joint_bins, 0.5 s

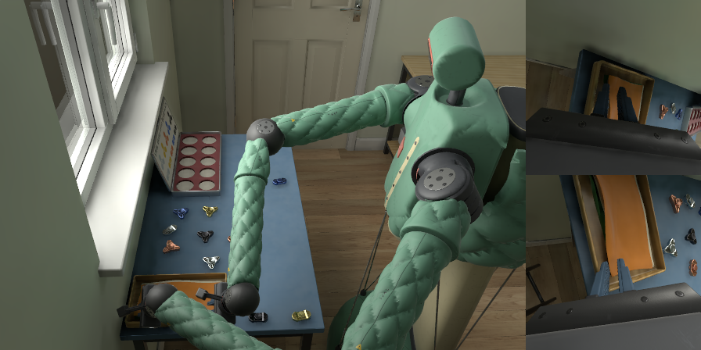R joints 85 -21 -113 75 63 -95 83, 665 379 58, 50 -35 -79, 17 -86 49, 15. L joints 57 63 -71 95 77 -43 47, 861 418 58, 50 -35 -79, 17 -86 49, 15. Torso joints 639. Base. Camera 427 1175 1217, 10 -77 -63, -99 -14 2

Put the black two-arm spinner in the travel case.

134 139 138 146 130 135 138 51 137 129 126 140 107 105 145 51 129 128 128 128
